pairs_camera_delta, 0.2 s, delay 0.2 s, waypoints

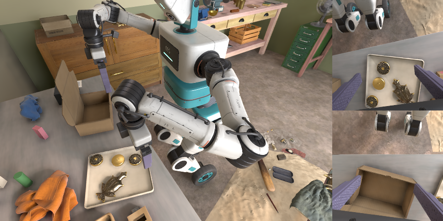R -273 -132 788, 1 74 67, 39 62 -68, 128. L -91 125 591, -3 60 80, 46 72 -52, 128. Base. Camera 1374, -1 -74 -67

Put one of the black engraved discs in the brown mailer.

R: position x=+0 y=+0 z=+0 | L: position x=-23 y=-27 z=+6 rotation rx=-5.7 ry=+5.9 rz=+4.7 | base forward=+0 left=+0 turn_left=+0.0
